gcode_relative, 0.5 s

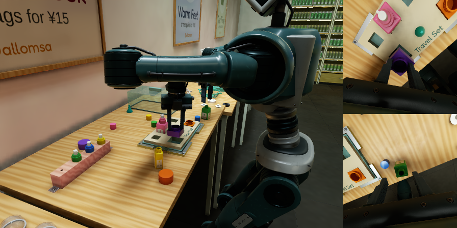R 309 -197 959, 0 1 -100, -11 -99 -1, 58. L 313 124 937, 0 1 -100, -83 -56 -1, 35. Base. Camera -37 808 1283, 44 -82 -36, -88 -48 1

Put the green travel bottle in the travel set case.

T1 G91 G1 X-0.5 Y-0.7 Z-15.5 A-0.2 B0.1 C0.7 S58.0
T2 G91 G1 X-0.8 Y-0.3 Z-15.0 A0.4 B-0.1 C-0.7 S29.4
